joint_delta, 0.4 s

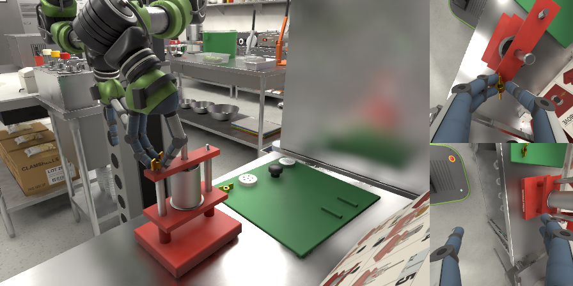R joints 1 -44 137 0 -108 1, 224 -226 1037, 43 -1 -90, 90 -3 43, 126, tips 0 -75 146, 12 74 147, -12 74 147. L joints -58 44 45 -40 -86 -94, 480 -284 1081, 0 0 -100, 90 44 0, 9, tips 0 14 145, 12 -12 146, -12 -12 146. Torso joints 845. Camera 897 -526 1307, -68 62 -39, 67 74 -1

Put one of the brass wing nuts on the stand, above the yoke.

Ri500500500m500500500 L501490517502512474508t500505500i500495500m500495500
